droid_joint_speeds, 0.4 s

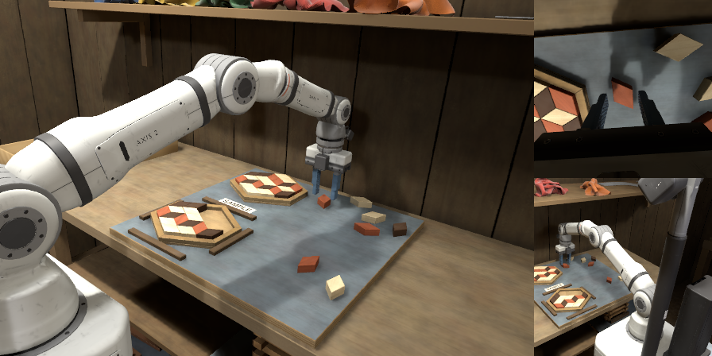R joints 5 66 45 0 69 -6, 798 -67 54, 1 0 -100, 1 -100 0, 44. Torso joints 533. Base. Camera -115 -536 495, 75 55 -37, 60 -80 4

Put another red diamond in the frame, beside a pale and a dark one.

[0.00, 0.01, 0.02, 0.00, -0.03, 0.00, 0.63, 0.000, 0.000, 0.000, 0.000]
